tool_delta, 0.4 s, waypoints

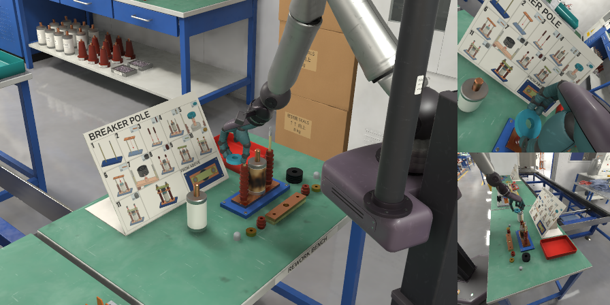R 23 752 1356, 0 100 -1, -76 0 65, 40, tips 15 18 124, 24 73 125, 6 73 126, -10 43 56, -22 42 51. Camera 1756, 0 48 88, 100 -1 0

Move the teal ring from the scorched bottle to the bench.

R527496614500500500485t501514498i499493499m500492498r500500500l501499501
